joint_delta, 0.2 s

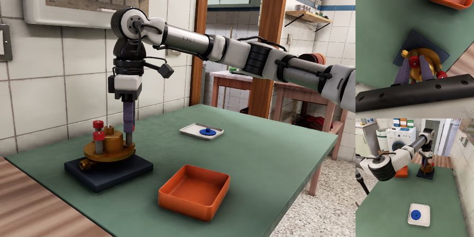R joints 27 96 -79 91 -84 100 -151, 755 171 975, 0 0 -100, -59 81 0, 23. Torso joints 608. Base. Camera 322 626 1183, 53 -80 -29, -83 -56 5

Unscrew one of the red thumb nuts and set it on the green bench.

R497497502496501502429512 B500500500
